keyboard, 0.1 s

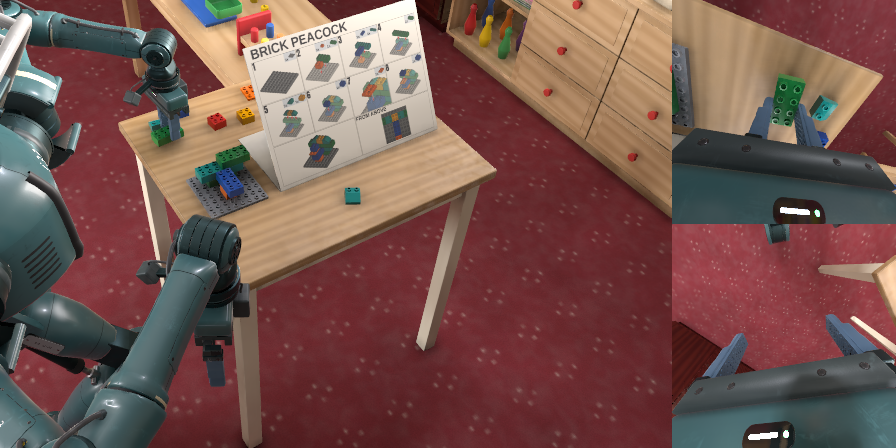R -114 864 564, 0 100 0, -6 0 100, 110. L -304 1042 1221, 0 100 0, -63 0 78, 31. Base. Camera 1077, 4 74 68, 100 -6 0

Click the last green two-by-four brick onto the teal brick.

L> d6 r14 s9 e1 x31
